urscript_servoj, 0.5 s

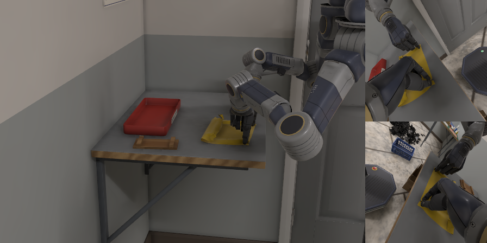R joints 74 42 -91 111 74 -83 -55, 346 -138 866, 0 -1 -100, 5 100 -1, 0, tips 14 38 126, 16 52 126, 6 44 74, -10 40 66, -22 39 59. L joints 47 51 -91 104 74 -69 -40, 362 32 866, 1 1 -100, 4 100 1, 0, tips 14 -36 126, 17 -50 125, 6 -44 74, -10 -40 66, -21 -39 59. Torso joints 588. Base. Camera 309 1471 1417, 17 -93 -33, -98 -18 0
servoj([1.2955, 0.7353, -1.5917, 1.9291, 1.2879, -1.4502, -0.9537]) # right
rq_move(255) # right
set_thumb([0.014, 0.038, 0.126]) # right
set_index([0.016, 0.052, 0.126]) # right
set_middle([0.006, 0.044, 0.074]) # right
set_ring([-0.010, 0.040, 0.066]) # right
set_little([-0.022, 0.039, 0.059]) # right
servoj([0.8226, 0.8905, -1.5950, 1.8235, 1.2978, -1.2014, -0.7015]) # left
rq_move(255) # left
set_thumb([0.014, -0.036, 0.126]) # left
set_index([0.017, -0.050, 0.125]) # left
set_middle([0.006, -0.044, 0.074]) # left
set_ring([-0.010, -0.040, 0.066]) # left
set_little([-0.021, -0.039, 0.059]) # left
set_torso([0.588])
set_base([0.000, 0.000, 0.0000])

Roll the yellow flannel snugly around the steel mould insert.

servoj([1.2757, 0.7545, -1.5526, 1.9413, 1.3164, -1.4702, -0.9341]) # right
set_thumb([0.016, 0.055, 0.120]) # right
set_index([0.019, 0.038, 0.121]) # right
set_middle([0.006, 0.044, 0.069]) # right
set_ring([-0.010, 0.040, 0.061]) # right
set_little([-0.021, 0.039, 0.056]) # right
servoj([0.8217, 0.9051, -1.5691, 1.8388, 1.3204, -1.2206, -0.6934]) # left
set_thumb([0.016, -0.055, 0.120]) # left
set_index([0.019, -0.039, 0.121]) # left
set_middle([0.006, -0.044, 0.072]) # left
set_ring([-0.010, -0.040, 0.064]) # left
set_little([-0.021, -0.039, 0.056]) # left
set_base([0.000, 0.000, 0.0002])
